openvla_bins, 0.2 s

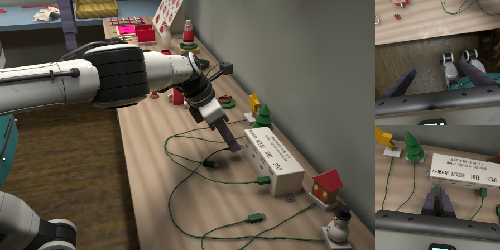R 119 50 927, 49 68 55, 24 50 -83, 15. L -293 -224 897, 0 86 51, 26 50 -83, 128. Base. Camera 568, 0 -86 -51

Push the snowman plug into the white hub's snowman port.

132 128 129 128 128 128 1 128 128 128 128 128 128 255 128 128 128
